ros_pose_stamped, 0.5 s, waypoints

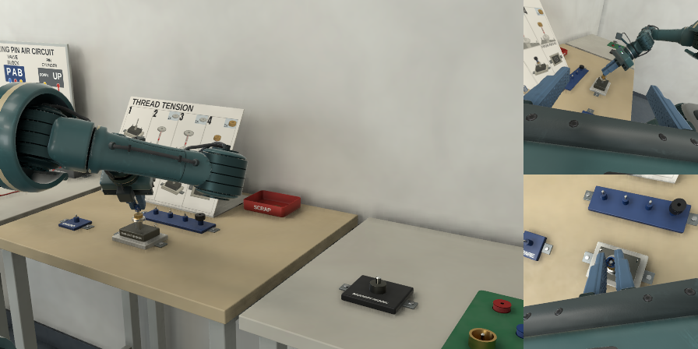R 436 -165 92, 61 17 -78, 28 -96 1, 12. L 456 165 242, -3 -100 -7, -100 2 6, 110. Base. Camera -757 -913 574, 90 33 -29, 34 -94 -1
right_pose: {position: {x: 0.4355, y: -0.1649, z: 0.0922}, orientation: {x: -0.933, y: -0.133, z: -0.331, w: 0.043}}
right_gripper: {position: 0.0125}
left_pose: {position: {x: 0.4560, y: 0.1653, z: 0.2419}, orientation: {x: 0.525, y: -0.509, z: 0.461, w: 0.503}}
left_gripper: {position: 0.1100}
base: {forward: 0.0000, left: 0.0000, turn_left: 0.000}

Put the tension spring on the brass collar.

right_pose: {position: {x: 0.4355, y: -0.1649, z: 0.0822}, orientation: {x: -0.933, y: -0.135, z: -0.330, w: 0.046}}
right_gripper: {position: 0.0255}
left_pose: {position: {x: 0.4562, y: 0.1650, z: 0.2420}, orientation: {x: 0.525, y: -0.509, z: 0.461, w: 0.503}}
base: {forward: -0.0005, left: 0.0003, turn_left: 0.000}
